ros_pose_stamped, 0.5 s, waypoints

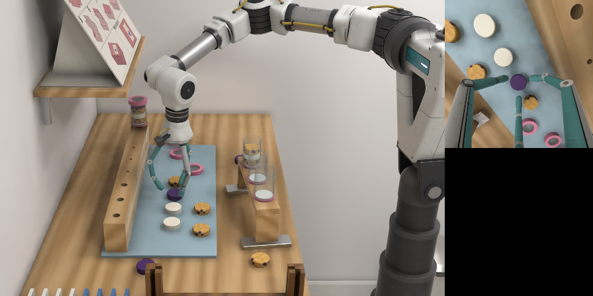R 584 -234 44, 5 -4 -100, 40 -91 5, 56, tips 0 -34 200, 29 17 199, -30 17 200. Base. Camera 684 1235 868, -14 -89 -43, -99 15 1
pose: {position: {x: 0.5837, y: -0.2341, z: 0.0438}, orientation: {x: 0.978, y: 0.207, z: 0.019, w: 0.022}}
gripper: {position: 0.0555}
thumb: {thumb_x: 0.0000, thumb_y: -0.0342, thumb_z: 0.1995}
index: {index_x: 0.0293, index_y: 0.0172, index_z: 0.1994}
middle: {middle_x: -0.0297, middle_y: 0.0173, middle_z: 0.1995}
base: {forward: 0.0000, left: 0.0000, turn_left: 0.000}

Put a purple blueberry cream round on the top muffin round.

pose: {position: {x: 0.5829, y: -0.2339, z: 0.0303}, orientation: {x: 0.978, y: 0.206, z: 0.020, w: 0.022}}
gripper: {position: 0.0505}
thumb: {thumb_x: 0.0000, thumb_y: -0.0322, thumb_z: 0.1995}
index: {index_x: 0.0283, index_y: 0.0161, index_z: 0.1994}
middle: {middle_x: -0.0275, middle_y: 0.0162, middle_z: 0.1995}
base: {forward: 0.0001, left: 0.0000, turn_left: 0.000}
